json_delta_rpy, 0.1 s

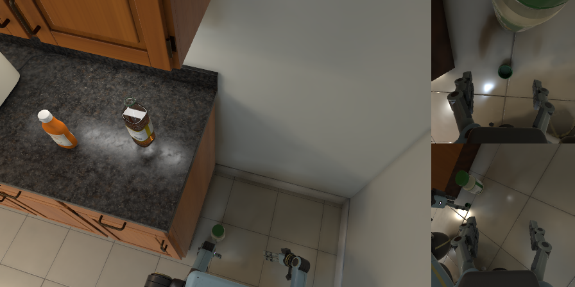R 493 -184 232, 27 50 -82, 51 -80 -32, 94. L 411 152 54, 3 -1 -100, 6 -100 1, 104. Camera 122 27 2039, 45 13 -88, 28 -96 0

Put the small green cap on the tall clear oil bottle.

{"left": {"position": {"x": 0.5, "y": -0.3, "z": -1.6}, "rotation": {"roll": 0.0, "pitch": 0.0, "yaw": -0.2}, "grip": 0.63}}
